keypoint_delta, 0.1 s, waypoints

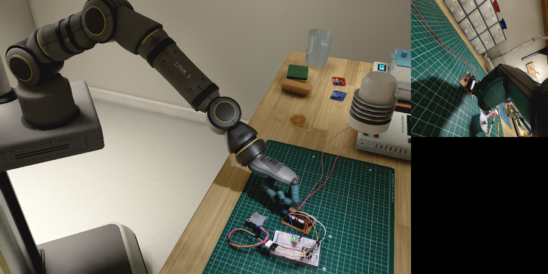R 153 531 511, 13 94 -33, 82 -29 -50, 0, tips 18 37 68, 15 40 105, 5 37 63. Camera 559, 0 58 82, 100 0 0

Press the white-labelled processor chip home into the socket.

R501503500498500501498500500t500500500i500500500m500500500
